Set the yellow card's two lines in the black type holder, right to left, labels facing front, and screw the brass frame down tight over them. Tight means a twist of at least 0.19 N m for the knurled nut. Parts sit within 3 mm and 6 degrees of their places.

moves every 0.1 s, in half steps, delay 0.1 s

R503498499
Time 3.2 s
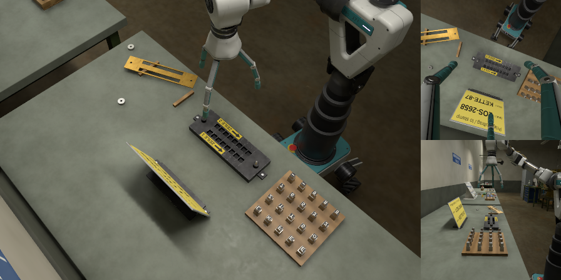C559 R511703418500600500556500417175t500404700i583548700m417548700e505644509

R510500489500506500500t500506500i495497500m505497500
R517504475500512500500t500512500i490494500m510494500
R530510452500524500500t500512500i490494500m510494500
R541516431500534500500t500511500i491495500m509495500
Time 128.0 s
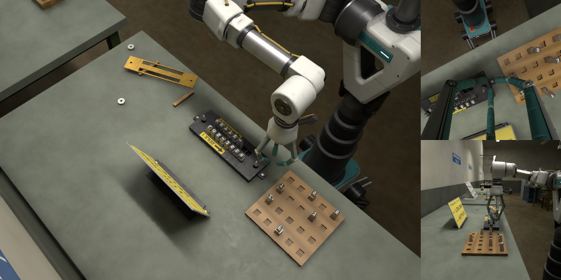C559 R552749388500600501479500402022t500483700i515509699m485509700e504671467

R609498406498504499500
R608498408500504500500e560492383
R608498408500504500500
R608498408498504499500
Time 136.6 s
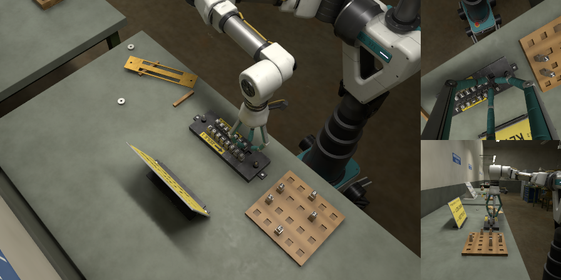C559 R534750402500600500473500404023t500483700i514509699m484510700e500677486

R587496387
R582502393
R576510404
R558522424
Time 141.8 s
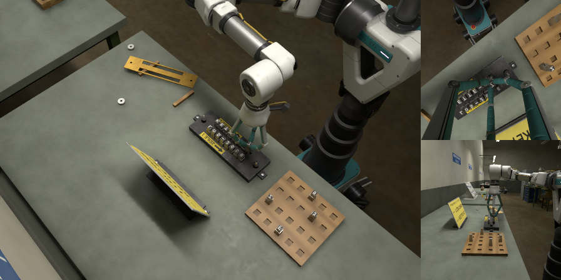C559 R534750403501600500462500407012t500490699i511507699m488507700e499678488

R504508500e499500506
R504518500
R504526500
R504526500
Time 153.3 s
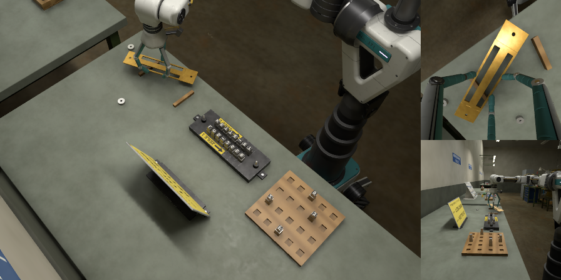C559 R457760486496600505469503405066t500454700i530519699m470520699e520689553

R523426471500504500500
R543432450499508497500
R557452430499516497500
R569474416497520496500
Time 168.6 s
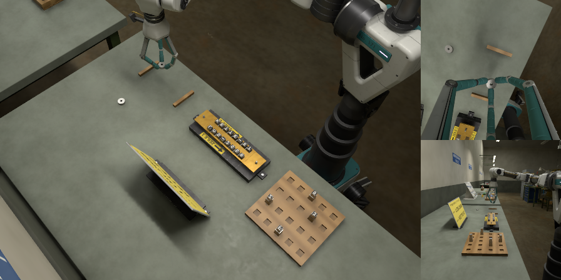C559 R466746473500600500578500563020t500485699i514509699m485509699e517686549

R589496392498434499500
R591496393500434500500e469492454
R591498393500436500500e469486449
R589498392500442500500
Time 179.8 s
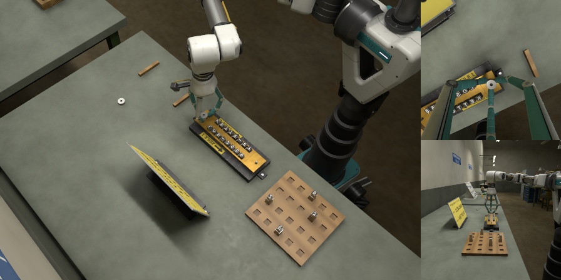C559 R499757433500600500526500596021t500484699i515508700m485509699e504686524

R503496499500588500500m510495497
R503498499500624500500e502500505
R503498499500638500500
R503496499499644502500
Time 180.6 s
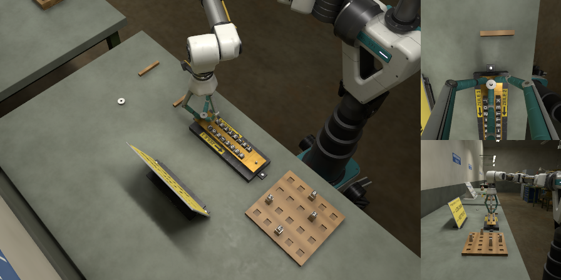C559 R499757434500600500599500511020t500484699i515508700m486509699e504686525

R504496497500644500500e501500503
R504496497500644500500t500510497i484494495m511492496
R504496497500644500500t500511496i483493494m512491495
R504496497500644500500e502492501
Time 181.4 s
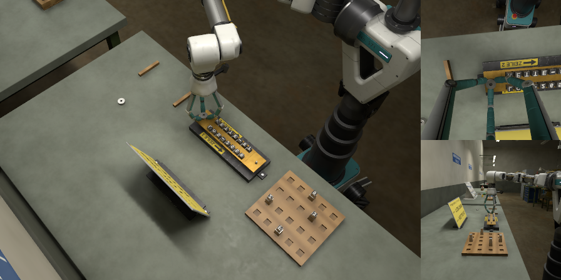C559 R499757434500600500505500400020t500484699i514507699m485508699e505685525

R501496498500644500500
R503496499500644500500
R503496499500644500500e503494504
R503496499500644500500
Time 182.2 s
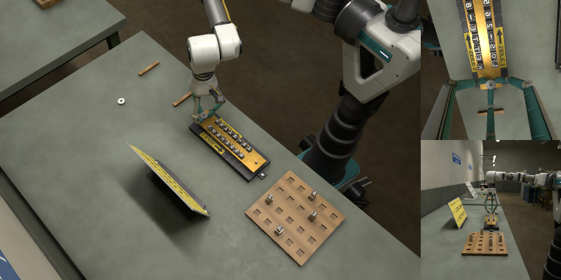C559 R499757433500600500400500501020t500484699i514508700m485508699e504684524

R503498499499636502500
R503498499500600500500
Ri489495496m511494496
R503498499500520500500
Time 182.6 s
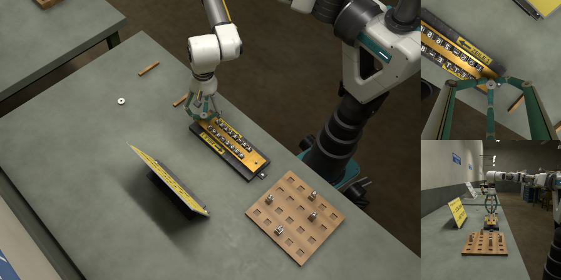C559 R499757433500600500431500573020t500484699i514508700m484508700e504684524

hold
hold
hold
Rt500504499i495497498m506497498
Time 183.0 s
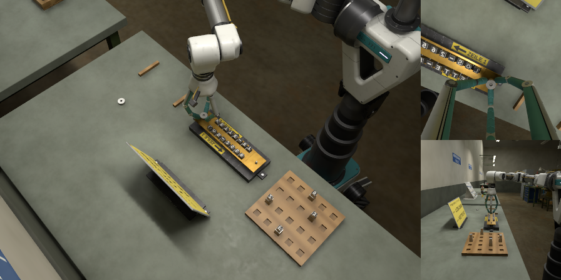C559 R499757433500600500434500575022t500483699i515509700m484509700e504684525

Rt500499500i500500501m500500501
Ri501500500m499500500
Rt500499500i501501500m498501500
Rt500498500i502501500
Rt500497500i502502500m498501500
Rt500496500i505503500m496503500
Rt500497500i506503500m497502500
Rt500498500i505503500m498502500
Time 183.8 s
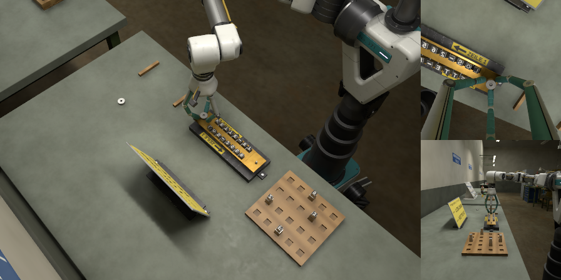C559 R499757433500600500434500575029t500479699i517510700m481510700e504684525

Rm499501500
R503498499500476500500
R503498499500432500500e502500505
R503498499500392500500i500499500
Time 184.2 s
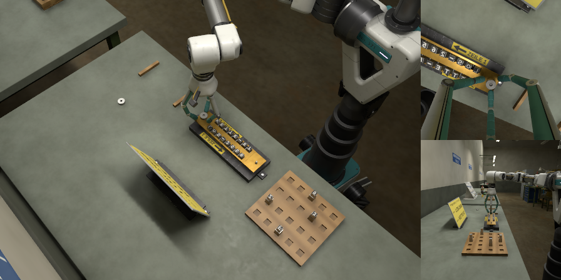C559 R499757433500600500433500574035t500477699i522513700m479512700e505684525

R503498499500368500500
R503498499500360500500i499499500m501499500e502500505
R502498501500356500500i498499500
R502498501500356500500
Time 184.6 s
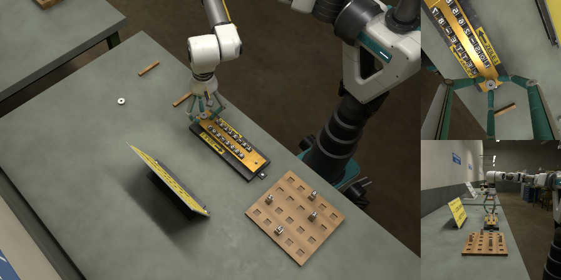C559 R499757433500600500402500517035t500477699i521512700m479512700e504684525

R503498499500356500500
R503496499500356500500e501502503
R503498499500356500500
R504496500500356500500
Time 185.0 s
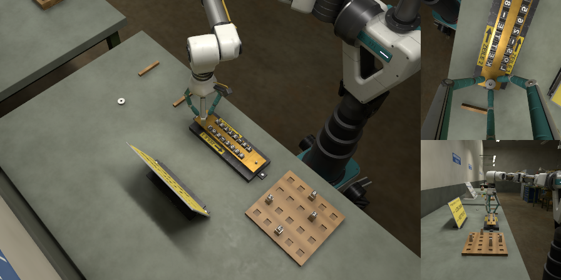C559 R498757433500600500420500440033t500477699i520512699m480511700e505684525

R504498500500356500500
R503498499500356500500e501504503
R503498499500356500500
R503498499500356500500
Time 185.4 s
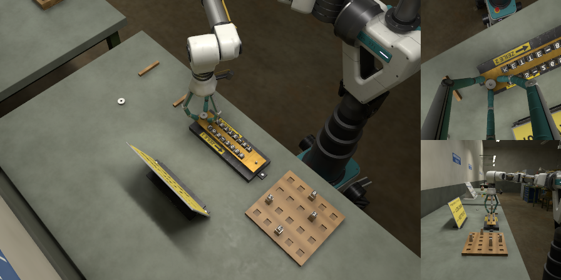C559 R499757433500600500489500401033t500477699i520512699m480511699e504685525

R503498499499356502500
R503498499499356502500e502500505
R503498499500356500500
R504496500500356500500
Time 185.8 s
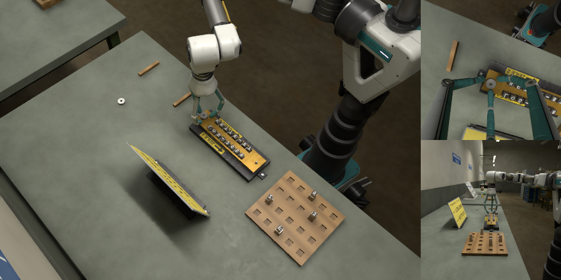C559 R499757433500600500572500431033t500477699i520512699m480511699e505685525

R503496499500356500500
R503498499500356500500
R503498499499356502500e502504505
R503498499499356502500
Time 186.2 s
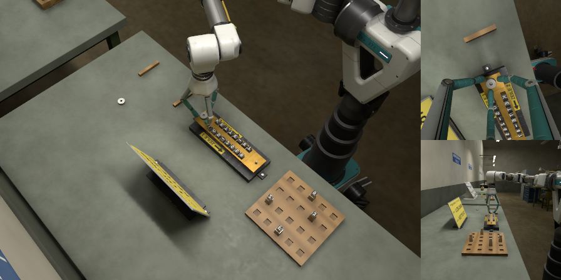C559 R499757433501600500600499495033t500477699i520512699m480511699e504686525

R503498499499358502500
R504498500500358500500
R503498499500356500500e501502503
R503496499500380500500
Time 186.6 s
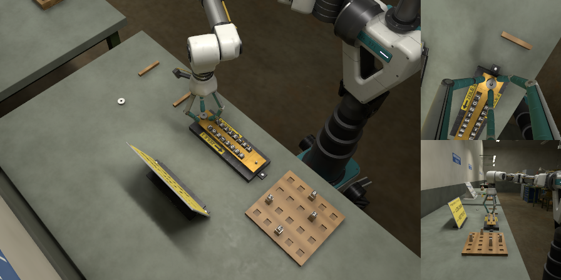C559 R499757433500600500572500569033t500477699i520512699m480511699e504687525

R503496499500424500500
hold
hold
R503498499
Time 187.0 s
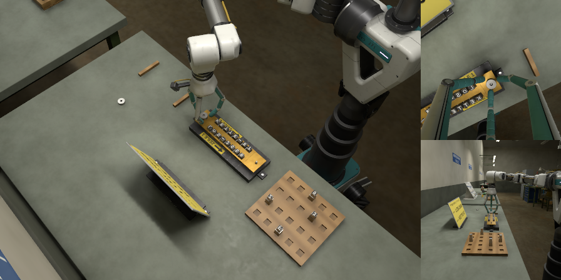C559 R499757433501600500527500596033t500477699i520512699m480511700e504687525

hold
Rt500502500i498498500m503499500
Rt500505500i496497500m505498500
Ri496497500
Rt500505500i496498500m504497500
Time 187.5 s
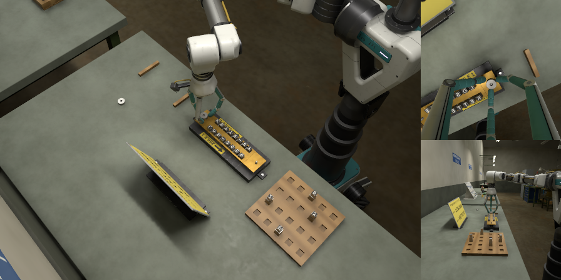C559 R499757433501600500527500596024t500482699i517509700m484509700e504687525

Rt500505500i495498500m504497500
Rt500501500i499500500m501500500
Rt500503499i494497498m506497498
Rt500508497i489493495m511494495
R503498499500506500500t500511496i485491494m515491494
R503498499499544502500
R503498499499588502500m514492495
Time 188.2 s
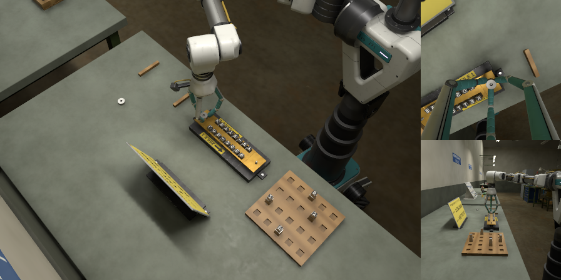C559 R499757433501600500527500596020t500484699i515508699m485508699e504687525

R503498499502624501500e501498503
R503498499500638500500t500509497i485493495
R503496499500642500500
R503498499500644500500e502496505
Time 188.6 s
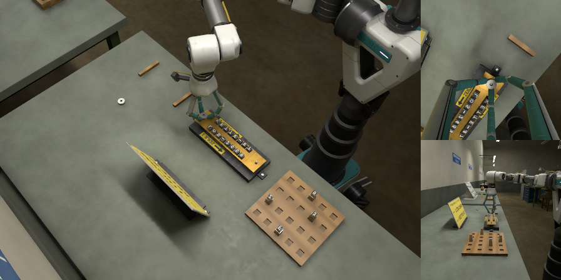C559 R499757433500600500581500558020t500485699i516508699m486509699e504686525

R503498499500644500500
R503498499500644500500
R504498500500644500500i484495495m512490495
R504498500500644500500e502496501
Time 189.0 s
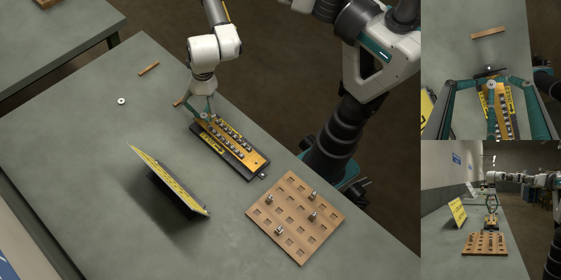C559 R498757433500600500598500481020t500484699i516507699m487509699e504686525

R503498499500644500500
R504498497500644500500
R504498497500644500500
R504498497500644500500e501498503
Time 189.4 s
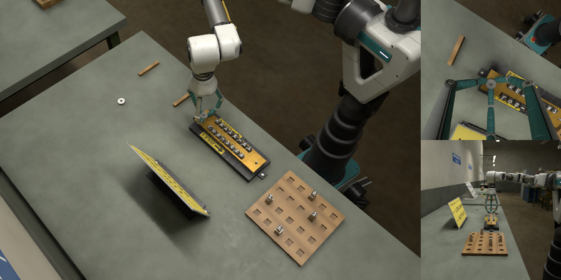C559 R499757434500600500562500421020t500484699i515508699m486508699e504685525

R504498497500644500500
R504498497500644500500
R503498499500644500500e503496508
R503498499500644500500
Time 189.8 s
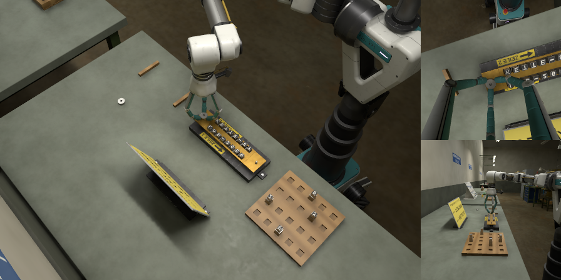C559 R499757433500600500475500403020t500483699i514507699m486507699e504685525

R503498499500644500500
R503498499500644500500
R503498499500644500500e502496501
R503498499500646500500
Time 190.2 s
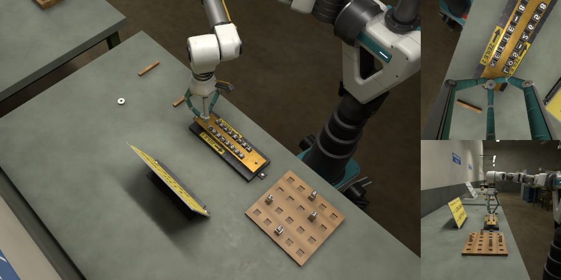C559 R499757434500600500418500443020t500484699i514508699m486508699e505685525

R504498497500646500500
R503498499500644500500
R503498499500644500500e502496501
R503498499500636500500
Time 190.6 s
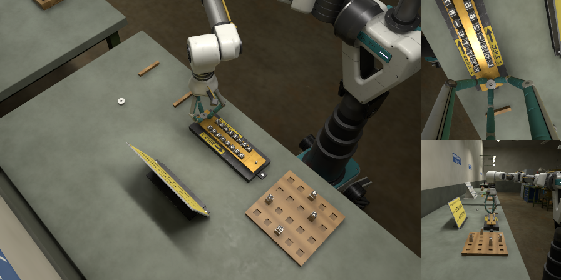C559 R499757433500600500405500531020t500484699i514508699m485508699e505684525

R503498499500600500500
hold
hold
hold
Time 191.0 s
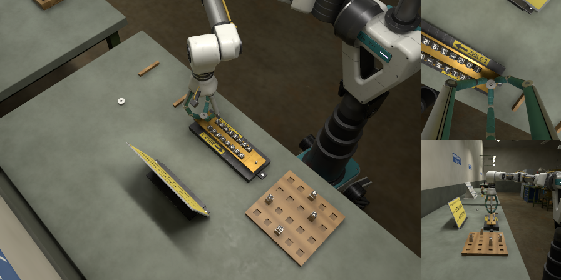C559 R499757433500600500433500574020t500484699i514508699m485508699e505683525

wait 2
Rt500505499i493497498m507495498
Rt500501500i500500501m500500501
Rt500499500i501500500m499501500
Rt500498500i501501500m499501500
Ri502501499m498501499
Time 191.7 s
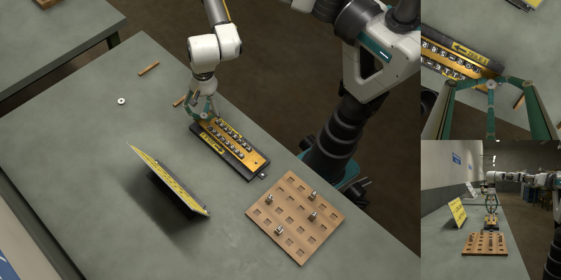C559 R499757433500600500434500575024t500482699i516509699m484509699e505683525

Rt500497500i502502500m498501500
Ri504502500m496502500
R503498499i504502500
Ri503502500
Rm498501500
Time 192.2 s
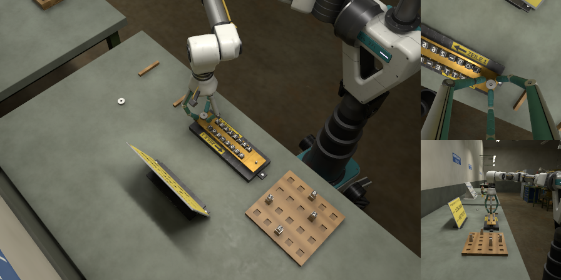C559 R499757433500600500434500575031t500479699i520511699m481511699e505683525

R503498499500476500500i499500500
R503498499500434500500
R503498499500392500500e501502503
R503498499500368500500
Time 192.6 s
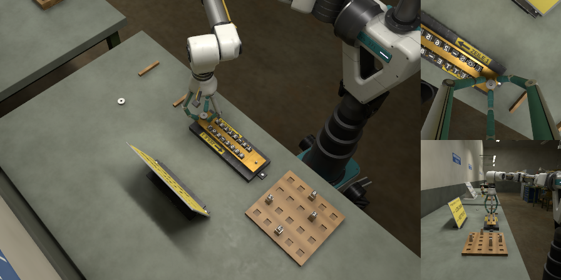C559 R499757433500600500421500561032t500479699i519511699m479511699e505684525

R503498499499358502500
R503498499499356502500m501500500
R503498499500356500500e501506507
R503498499500356500500
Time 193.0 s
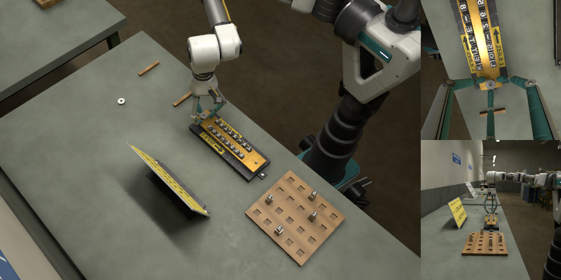C559 R499757433500600500403500477031t500479699i519511699m480511699e505685525

R503498499500356500500
R503498499500356500500e501504503
R503498499500356500500
R503498499500356500500m501500500
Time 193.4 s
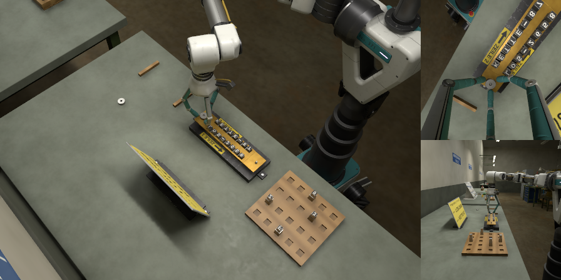C559 R499757434500600500450500413031t500479699i519511699m479510699e505685525

R504498497500356500500e501500503
R504498497500356500500m505504500
R504498496500356500500m505505501
R504498497499356502500m503503500
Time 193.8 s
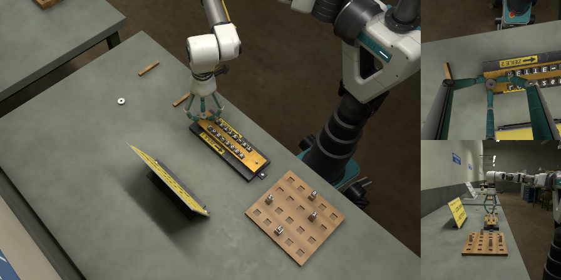C559 R499757433500600500519500402030t500479699i519511699m481510699e504685525

R503498499500356500500e501504503
R504498502500356500500m501503500
R503498499500356500500
R503498499500358500500m499500500e502500505
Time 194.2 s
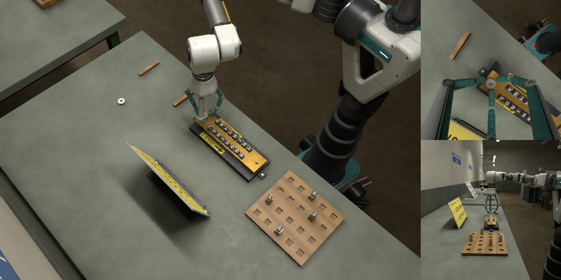C559 R499757433500600500585500447030t500479699i519511699m483512699e504686524

R503498499500358500500m498499500
R503498499500356500500
R503498499500356500500
R503498499500356500500t500499500i501500500e501508507
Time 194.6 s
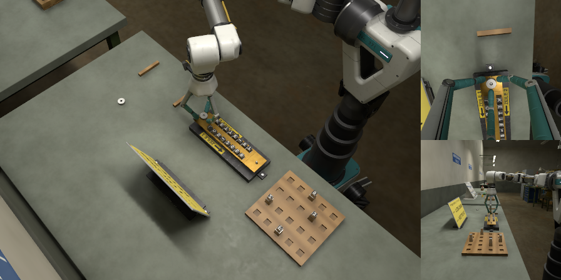C559 R499757433500600500597500525030t500479699i519511699m481511699e504686524

R503498499499356502500
R504498500500356500500e502500505
R504498500500380500500t500499500
R504498502500424500500
